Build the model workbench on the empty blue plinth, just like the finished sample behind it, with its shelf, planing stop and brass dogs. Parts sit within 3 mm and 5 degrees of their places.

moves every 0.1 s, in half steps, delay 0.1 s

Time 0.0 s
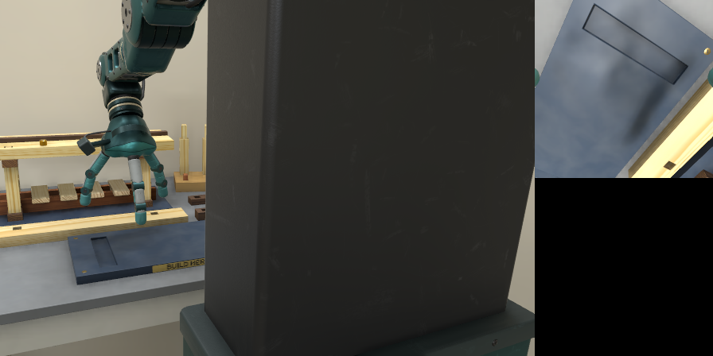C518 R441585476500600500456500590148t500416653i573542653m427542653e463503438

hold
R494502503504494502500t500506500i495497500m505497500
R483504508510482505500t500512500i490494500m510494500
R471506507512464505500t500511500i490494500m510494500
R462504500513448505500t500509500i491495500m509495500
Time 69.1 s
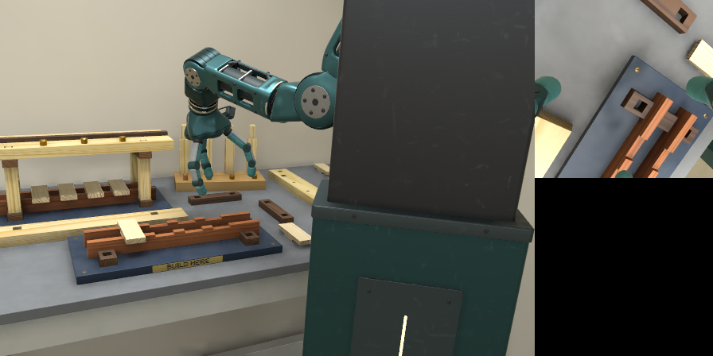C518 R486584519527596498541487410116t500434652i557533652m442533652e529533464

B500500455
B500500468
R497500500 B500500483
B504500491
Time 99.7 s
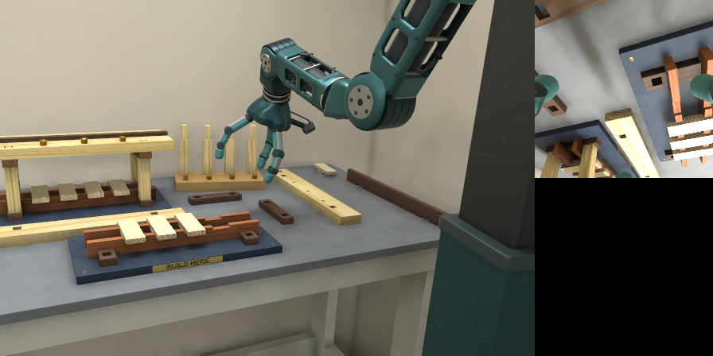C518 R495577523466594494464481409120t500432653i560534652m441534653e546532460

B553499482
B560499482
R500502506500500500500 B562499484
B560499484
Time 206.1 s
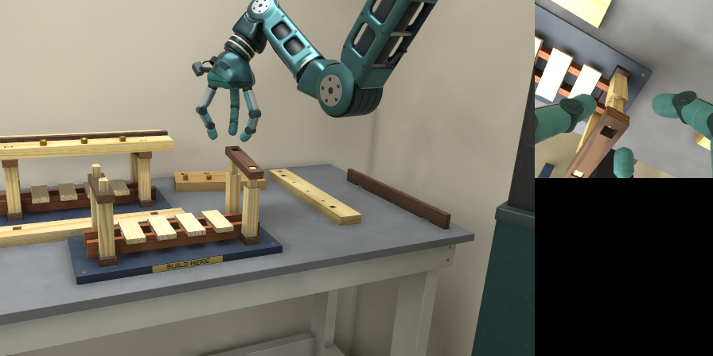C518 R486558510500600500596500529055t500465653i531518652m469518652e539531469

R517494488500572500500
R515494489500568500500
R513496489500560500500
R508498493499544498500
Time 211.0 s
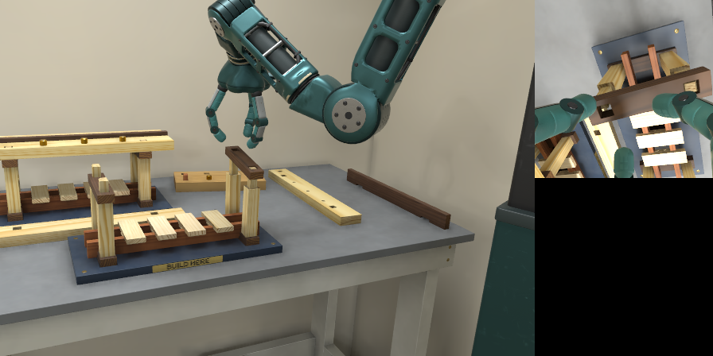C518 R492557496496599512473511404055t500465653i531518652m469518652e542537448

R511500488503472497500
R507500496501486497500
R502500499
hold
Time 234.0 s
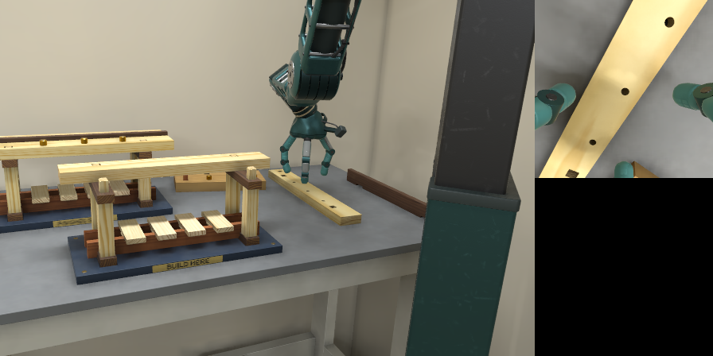C518 R530596567500600500409500460092t500446653i547527652m453527652e524525496

R500546500
R500534500t500503500i497499500m502499500
R500520500t500508500i493496500m507496500
Rt500512500i489494500m510494500
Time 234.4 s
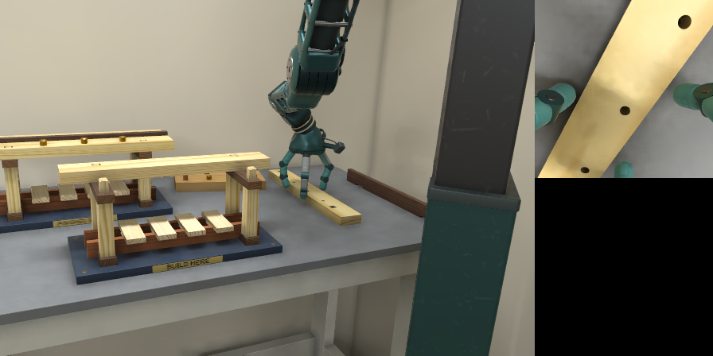C518 R530605567500600500408500460089t500447653i546527652m454527652e524523499

Rt500512500i490494500m510494500
Rt500498500i490494500m510494500
R498500498t500503499i498499500m502499500
Rt500510498i492495498m508495498
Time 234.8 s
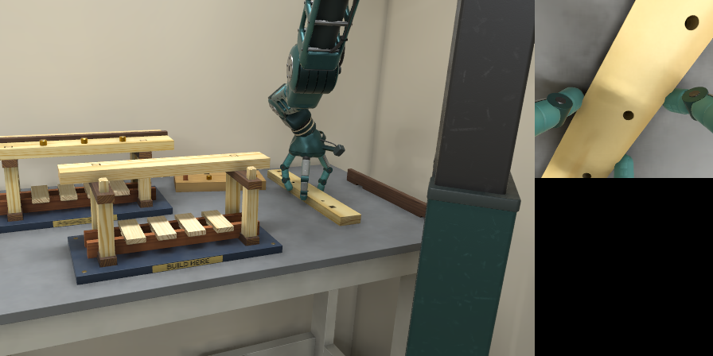C518 R530605567500600500408500460072t500451653i537521653m463521653e524524499

Rt500519496i488493496m512493496
Rt500520496i485491496m515491496
Ri486491496m513491496
Rt500518497i488491497m512491497
Ri489491497m511492497
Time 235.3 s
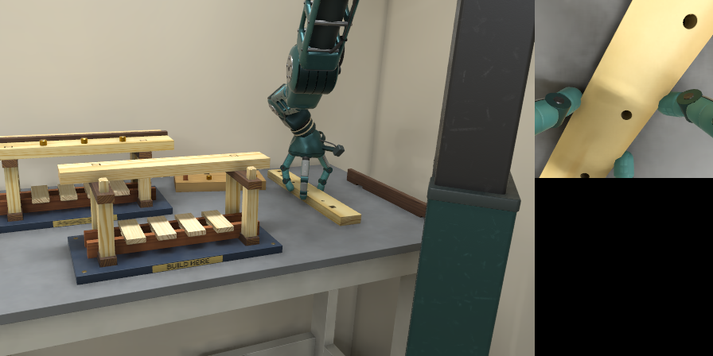C518 R530605567500600500409500460067t500452653i534519652m466519652e523524499

Ri489491497m510491497
Ri490491497m510491497
Ri491491497m509491497
R502498500i491490497m509490497
Ri491490497m509490497
Ri491489497m508490497
Ri492489497m508489497
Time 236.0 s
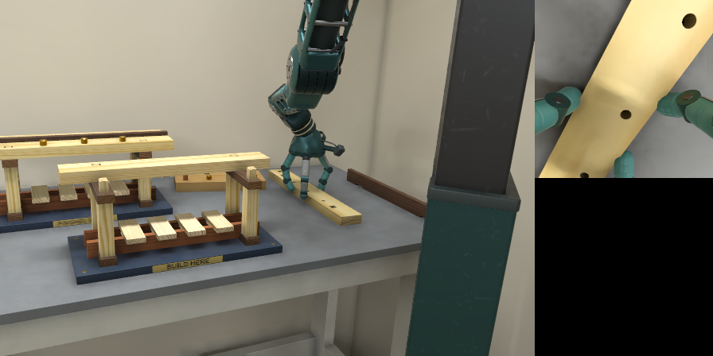C518 R530605567500600500408500460066t500452653i533519652m467519652e524524499

Ri492488497m508489497
Ri492488497m507489497
R500488500i493488497m507488497
R498470500i493488497m507488497
R481452488500494500500i493488497m506488497
R452440472500486500500i494488497m506488497
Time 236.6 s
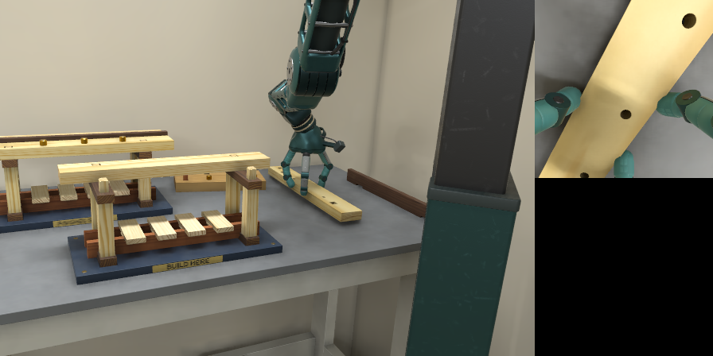C518 R529600567500600500409500459066t500452653i533519652m467519652e524526496

R424436454500478500500t500519496i494487497m506488497
R402438444500472500500i494487497m505488497
R395440437500470500500i495487497m505488497
R393442437498470500500i495487497m504488497
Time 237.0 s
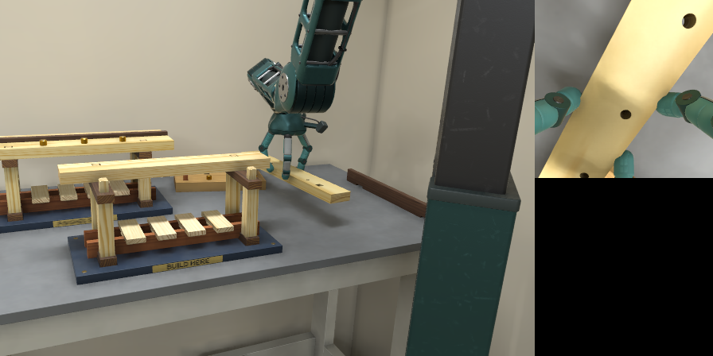C518 R511587556500600501418501443066t500452653i533519652m467519651e519532483

R396444441498470500500i495487497m504488498
R404448446498472500500i495487497m504488498
R422458453500476500500i495487497m504487498
R444470467500484502500i495487497m504487498
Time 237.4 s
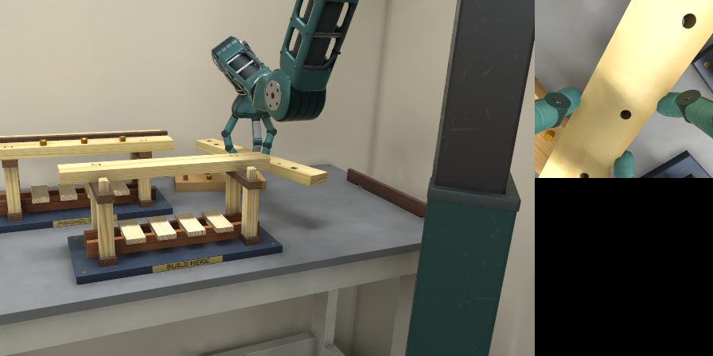C518 R491577544501600501431501428066t500452653i533519651m467519651e514534477

R467482481498490502500i495487497m504487498
Ri487492496m513492496
hold
R500498502
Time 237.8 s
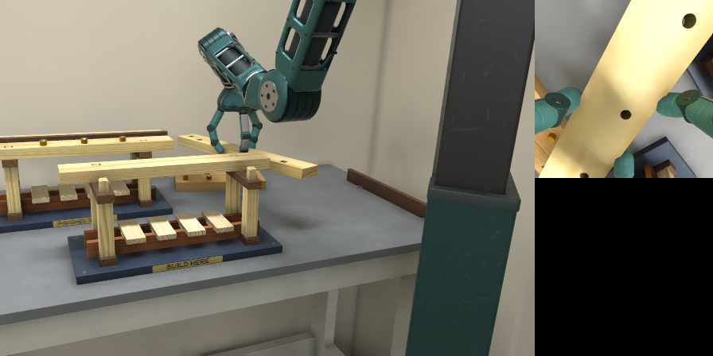C518 R487575542500600500434500425066t500452653i532519651m467519651e512533476

hold
B496500500
B485500502
B470500507
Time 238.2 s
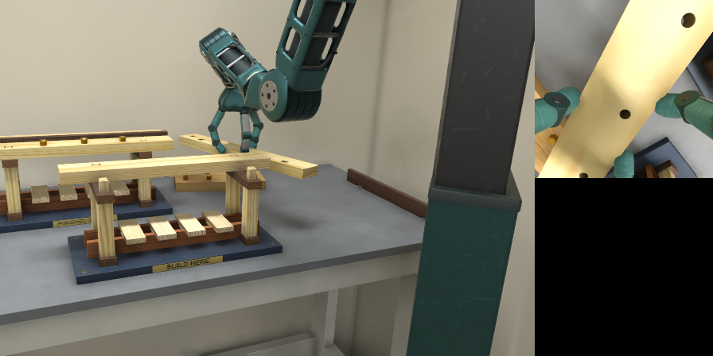C518 R491575542500600500432500426065t500452653i532518651m468518651e515533476

B456499517
B446498522
B440497521
R502496496502500500500 B440497519
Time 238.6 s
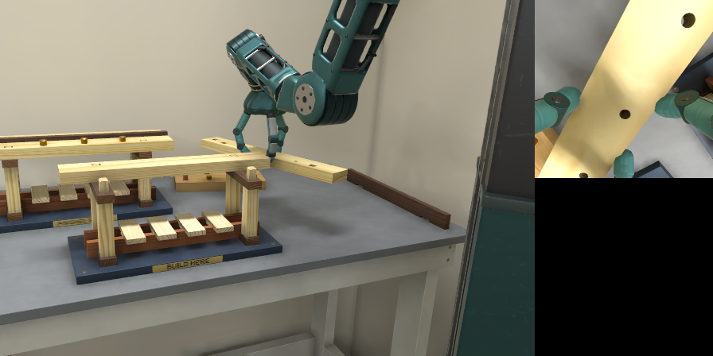C518 R508574533500600500435500424065t500452653i532518651m468518651e533533468

R498500500 B445497516
B455497512
B468497508
B484498504
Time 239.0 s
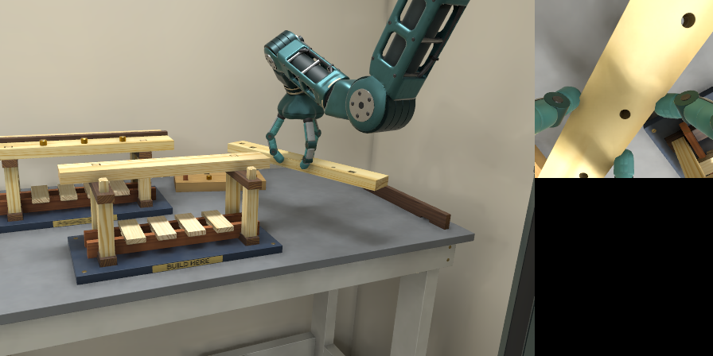C518 R524574525499600501437500422065t500452653i532518651m468518651e551533460

B496498494
B501498479
B501498461
R502498502 B501498447
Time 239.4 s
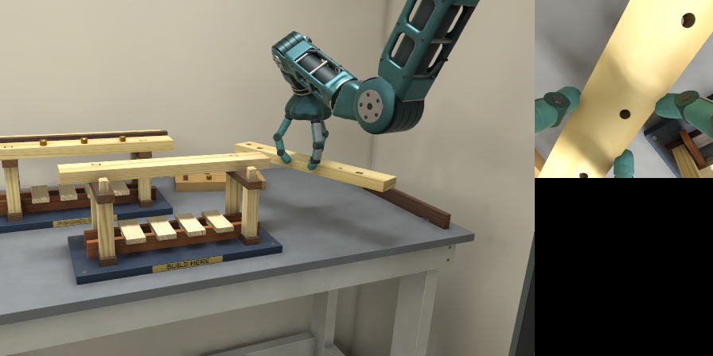C518 R527575528500600501434500425065t500452653i532518651m468518651e553533461

B500498436
R508496500 B500498429
R504498500500502500500 B500498425
B500498427
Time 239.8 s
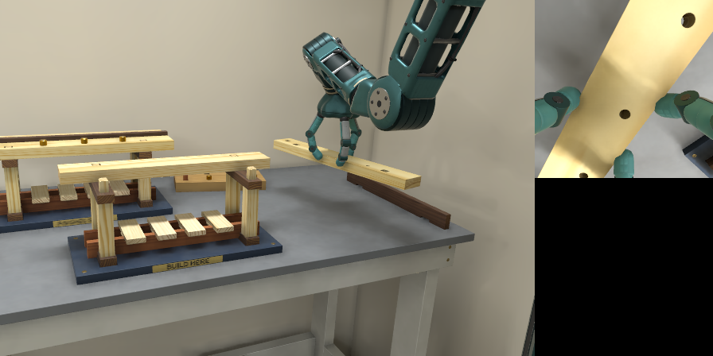C518 R550574538500600500420500440065t500451653i532518651m468518651e560533468

B500498433
B500498442
R500498498 B500498454
B500498470
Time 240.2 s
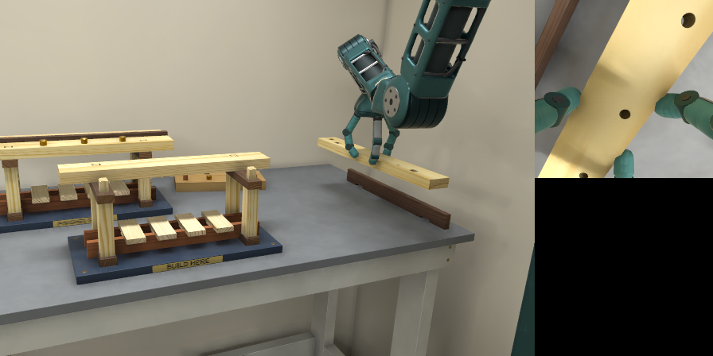C518 R569575544500600500411500455065t500451653i532518651m468518651e568533473

R498498499 B500498487
R496498499500498500500
hold
hold
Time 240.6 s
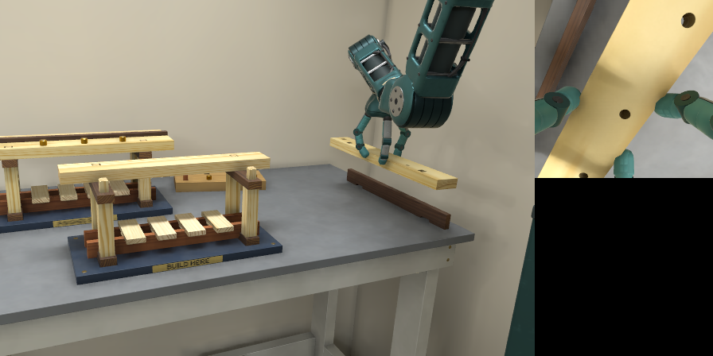C518 R571575544500600500410500457065t500451653i532518651m468518651e569533474

hold
hold
R499480498 B500500500
R492460496500498500500
